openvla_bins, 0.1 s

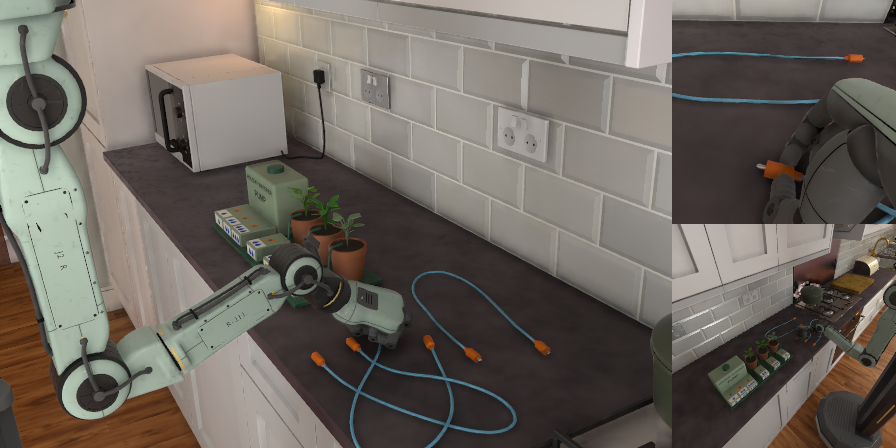R 80 200 1371, 9 63 77, 99 -2 -10, 1, tips 22 41 128, 25 68 130, 8 53 78, -13 50 70. Base. Camera 711, -6 -92 -38

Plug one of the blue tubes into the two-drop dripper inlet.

124 118 128 128 127 125 0 128 128 128 128 128 128 128 129 127 128 129 127 128 128 128
